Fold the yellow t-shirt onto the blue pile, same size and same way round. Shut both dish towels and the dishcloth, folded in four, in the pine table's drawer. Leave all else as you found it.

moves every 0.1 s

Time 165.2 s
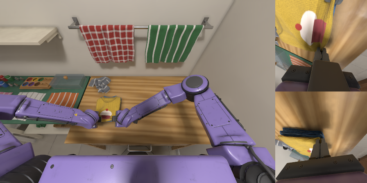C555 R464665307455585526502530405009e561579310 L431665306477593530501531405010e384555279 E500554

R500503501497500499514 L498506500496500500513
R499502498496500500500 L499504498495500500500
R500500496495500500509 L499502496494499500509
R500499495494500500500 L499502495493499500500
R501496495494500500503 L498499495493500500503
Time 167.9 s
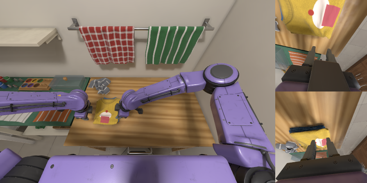C555 R472644308456590505502506400036e574564310 L423645307478597506502506400039e381543265 E500555

B543500500
B534500500
B518500500
hold
hold
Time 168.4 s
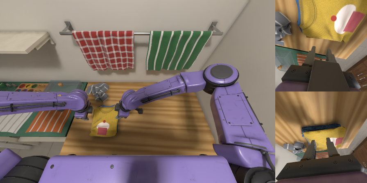C555 R472645307456590503502504400036e574564306 L423646305478597504502505400039e381543261 E500554

hold
hold
hold
hold
hold
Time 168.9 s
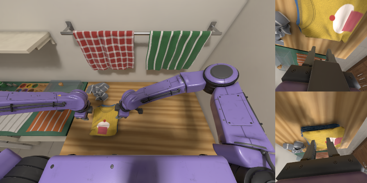C555 R472645307456590504502505400036e574564307 L423645305478597505502505400039e381543261 E500554

L500499498500500500500
hold
hold
R500500501 L500500501
R500495500e500495500 L500495500e500495500
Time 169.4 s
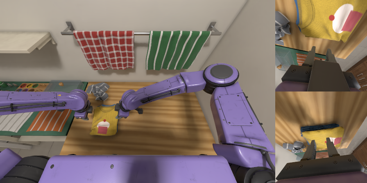C555 R472645307456590504502505400036e574564307 L423645306478597505502505400039e381543262 E500554

R500487499e500487500 L500487499e500487500
R500478499e500479500 L500478499e500479500
R500474500e500474500 L500474500e500474500
R500475500e500475500 L500475500e500475501
R500483500e500482500 L500482500e500482501
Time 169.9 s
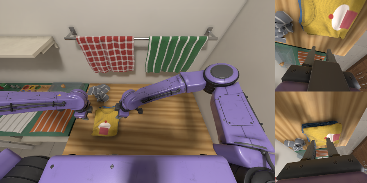C555 R472644307456590504502505400036e574564308 L423645306478597505502505400039e381543262 E500554

R500491500
hold
hold
R501498501500500500503 L501498501
R504491507502501498500 L501491508502500499500
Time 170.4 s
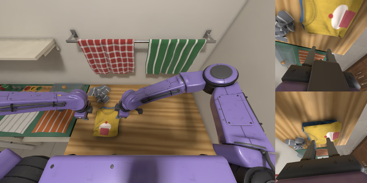C555 R472645307456590504502505400039e574564308 L423645306478597505502505400039e381543262 E500554

R509482515504501495500 L502482516504501498500
R514469526506502491500 L502469528506501496500
R518460534507503488500e501468493 L502460536508501494500e495498483
R519454539508503487500 L503453541509502493500e494499482
R520452540509503486500 L503451542509502493503e495501485
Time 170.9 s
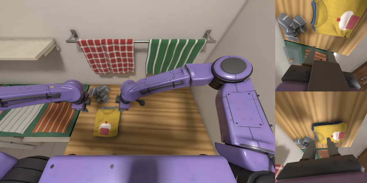C555 R477633317467594512500513401039e574554306 L424633316483598513501513401039e379542257 E500554

R520451540510503486500 L503450541509502493500e496501489
R519450539510503485503 L503450541510502493500e493510492
R518449538510503485500 L503450539510502493500e490519496
R516449536509504485500 L502450537510502493500e490524500
R515449535509504485500 L501451536510502493500e492522503
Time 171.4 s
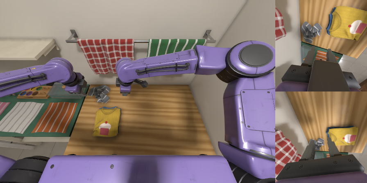C555 R484613333486596526500526403042e572541301 L425613333493596526500526403042e376546254 E500554

R514449534509503486500 L501450535510501494500e497511505
R512447532509502490500 L501448533509501495500
R511444531509501494500 L501445531508501497500
R509440529508501498500e498483489 L501440529508500499500
R509437528507501499500e499485489 L501437528507500500500
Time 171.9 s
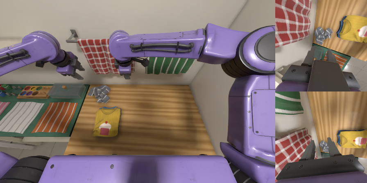C555 R489591346500593537501537407042e568532296 L425592346500593537501537407042e378545256 E500554

R508436526507500500500e498487490 L501435527507500500500
R507437526507500500500e495488490 L501436527507500500500
R506441526507500500500e493490492 L500440526508500500500
R505446525507500500500e491492494 L500446525508500500500
R504456525508500500500 L500456525507500500500
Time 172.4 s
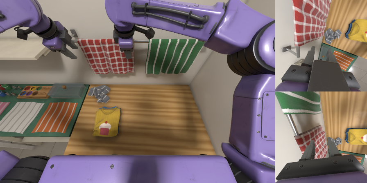C555 R492566357500589546501546411042e566527293 L425566357500589546501546411042e385534260 E500554

R503467526507500500500 L500467525507500500500
R502480527506500500500 L500480526
R501490527 L500490527504500500500
R500498527 L500498527
R500502527 L500502528
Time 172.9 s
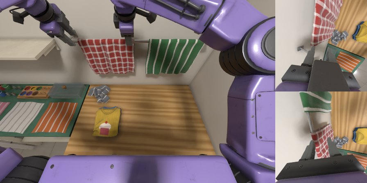C555 R493557368500586552501552414042e561528293 L425558367500586552501552414042e390531265 E500554

R500506527 L500506527
R501509526 L500509526
R500510522501500500500 L500510522
R500510517e493512507 L500510517
R500507510 L500506510
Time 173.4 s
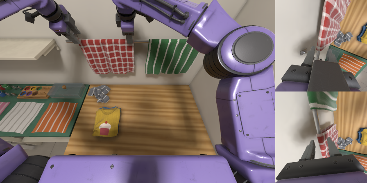C555 R493561377500586552501552414042e555533296 L425561377500586552500552414042e395531272 E500554

L500503504
hold
hold
hold
hold
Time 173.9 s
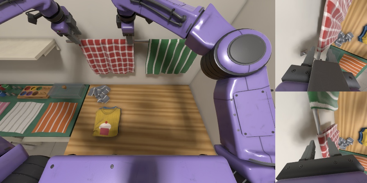C555 R493562379500585552501552415042e555534297 L425562378500585552500552415042e395531273 E500554

R500502502 L500502502
R500504503 L500504503
R500508505 L500507505
R500510506 L500510507
R500512507 L500512508
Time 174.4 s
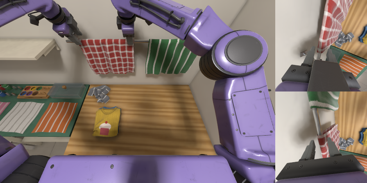C555 R493564380500585552501552415042e555535297 L425564380500585552501552415042e395532274 E500554

R500513507 L500513509
R500513507 L500512509
R500512507 L500511508
R501510506 L501509506
R501508505 L500508505
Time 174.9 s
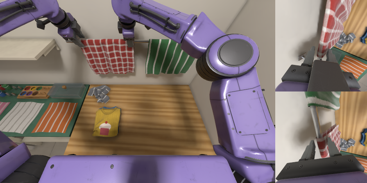C555 R493569383500585552501552415042e554537299 L425569383500585552501552415042e396533276 E500554

hold
hold
R500500500
hold
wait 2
R500500500500500500497 L501500500500500500497
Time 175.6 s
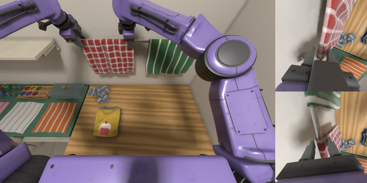C555 R493570384500585552501552415042e554538299 L425570384500585552501552415042e396533277 E500554

hold
R500500500500500500497
L500499500500500500497
R500500500500500500497
L500500500500500500497
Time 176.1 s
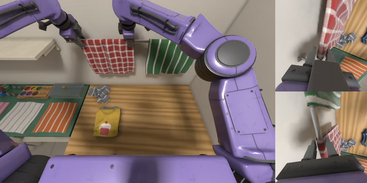C555 R493570384500585552501552415033e554538299 L425570384500585552501552415036e397533277 E500554

R500500500500500500497
L500500500500500500497
hold
hold
R500500499500500500497 L500500500500500500497
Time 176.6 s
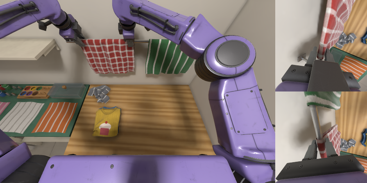C555 R493570384500585552501552415030e553538299 L425570384500585552501552415030e397533277 E500554

hold
R500500500500500500497 L501500499500500500497
R501499500
R501499500500500500497 L500500499501500500497
L500500500
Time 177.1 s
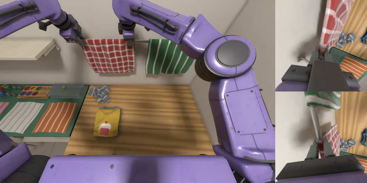C555 R493570384500585552501552415021e554538299 L425570384500585552501552415021e397533277 E500554

R500500500500500500497 L500499500500500500497
L500499500
R500500500500500500497
hold
hold
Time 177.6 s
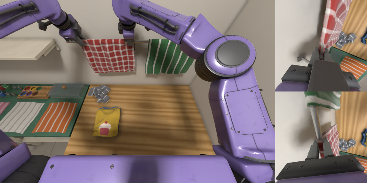C555 R493570384500585552501552415019e553538299 L425570384500585552501552415019e396533277 E500554

hold
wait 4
R500499499 L500498499
R500497498 L500497498
R500496497 L500495497500500500497
R500494496 L500494497
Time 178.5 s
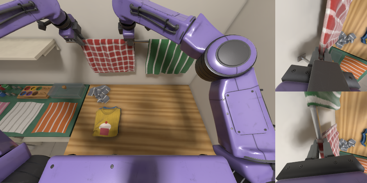C555 R493570383500585552501552415019e554538298 L425569383500585552501552415019e396533276 E500554

R500493495 L500494496
R500493495 L500493496
R500494496 L500494496
R500495496 L501494497
L501495497
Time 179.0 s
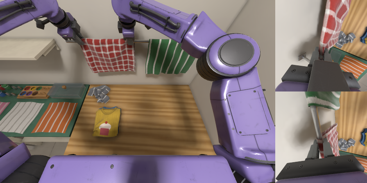C555 R493568382500585552501552415019e554537298 L425568382500586552500552414019e396532275 E500554

R501495496 L501494497
R501495496 L501495497
L501495497
R501496497 L501495497
R501498498500500500497 L500496498
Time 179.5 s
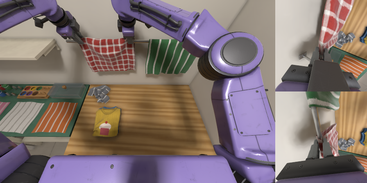C555 R493566382500585552500552415016e554536298 L425566382500585552501552415017e396532276 E500554

R500498499 L500498499501500500497
R500498499 L499499499
R499498498500500500497 L500498498
R500497498 L500498498500500500497
R500497498 L501497498
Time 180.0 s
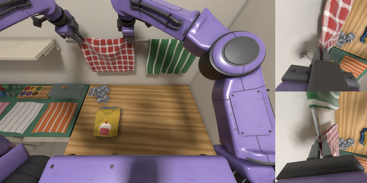C555 R493566381500585552500552415014e554535297 L425565381500585553501553415013e396532275 E500554

hold
R501498499
L500499499
R500499499
hold
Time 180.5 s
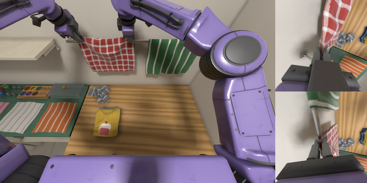C555 R493565381500585552500552415014e555535297 L425565381500585553501553415013e396531274 E500554

hold
hold
hold
hold
hold
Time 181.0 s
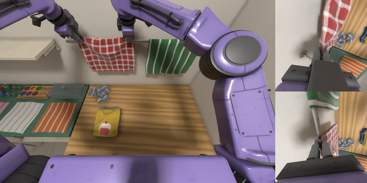C555 R493565381500585552500552415014e554535297 L425565381500585553501553415013e396531274 E500554

hold
hold
R500500500500500500493 L500500500500500500494
R500500500500500500493 L500499500500500500494
R500499499500500500494
R501499500500500500494
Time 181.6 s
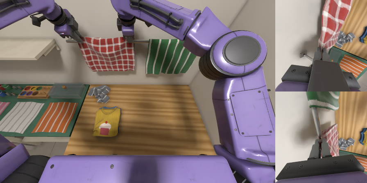C555 R492565381500585552500552415010e554535297 L425564381500585552501552415008e396531275 E500554

R501499500500500500495 L500500500
R501499500e501502502 L500499499
R500498499 L500498499
R500498498 L501498499
R500497498 L501497499
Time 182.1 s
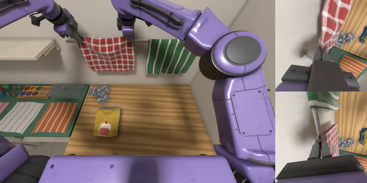C555 R493564380500585552500552415010e555535297 L425564380500585552501552415008e396531274 E500554

R500497498
hold
L500499499
L500499499
hold
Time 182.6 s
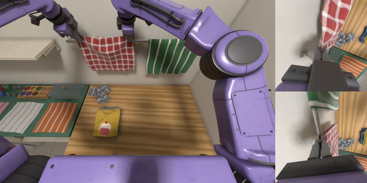C555 R493564380500585552500552415010e555535297 L425563380500585553501553415008e396531274 E500554

hold
hold
hold
hold
L500499499
hold
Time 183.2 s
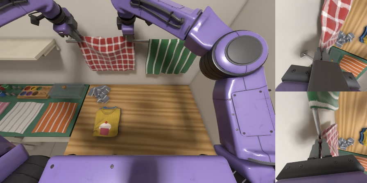C555 R493564380500585552500552415010e555535297 L425563380500585553501553415008e396531274 E500554

hold
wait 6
R500494498 L500495498
R501488497501500500500 L500489496501500500500
R501480494502500500500 L499480494502500500500
R502474492503500500500 L499474491503500500500
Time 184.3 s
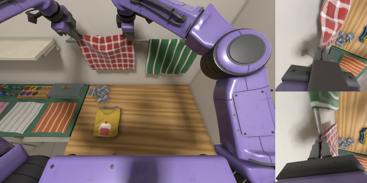C555 R493561379500585553500553415010e555534296 L425561379500585553501553415008e396530272 E500554

R502470490503500500500 L499471489503500501500e498496491
R502469490503500500500 L499470489504500501500
R502469490505500500500 L499470489505500500500
R502469491507500500500 L500469490507500500500
R502468491508500500500e509487491 L500469490508500500500
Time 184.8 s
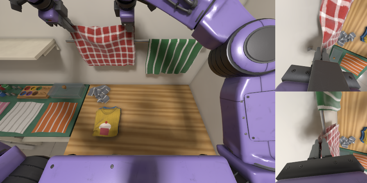C555 R493548375500581558500558419010e556528292 L425549375500581558500558419008e395528268 E500554

R503468490509500500500e510487491 L501468489509500500500
R503468488509500500500e511487490 L502468488509500500500
R503469488510500500500e510486488 L502468488509500500500
R503469488510500500500e510486488 L502469488510500500500
R503470487510500500500 L503469488510500500500e492503489
